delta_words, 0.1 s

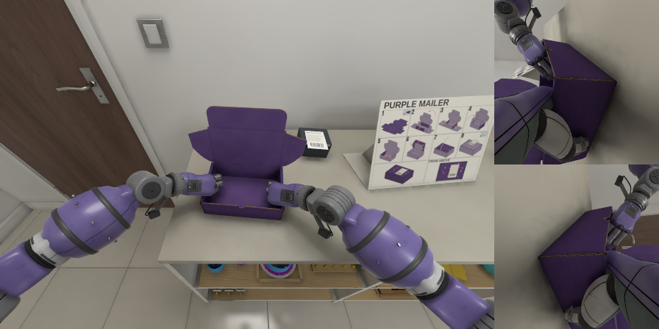R 103 497 355, 7 69 72, -100 2 8, 3, tips 16 31 124, 21 49 125, 4 50 124, -12 49 122. L -126 488 384, 7 66 74, -99 -3 12, 5, tips 20 -40 123, 21 -60 125, 4 -60 125, -13 -59 122. Base. Head 0 46. Camera 524, 0 72 70, 100 0 0

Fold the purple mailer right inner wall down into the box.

R right 3 down 9 away 1 tipaway 7 tipright 2 close 3t503538482i497477488m500493496r501493497 L left 2 down 4 away 2 tipaway 0 close 5t501493497i500505499m500501500r500503500 B500500500 E500500
